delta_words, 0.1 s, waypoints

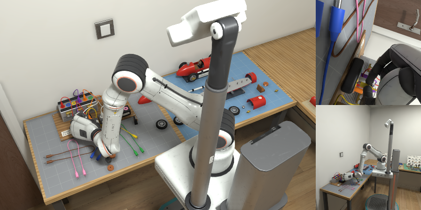R -341 1204 1051, -1 35 94, -100 -1 -1, 0, tips 24 53 155, 26 77 157, 9 64 89, -14 61 80, -31 59 72. Base. Camera 1269, -1 73 69, 100 1 0

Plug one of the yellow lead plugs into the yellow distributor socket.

R right 1 down 4 tipaway 0 open 1t505525486i505477485m500500500r500500500l500500500 B500500500
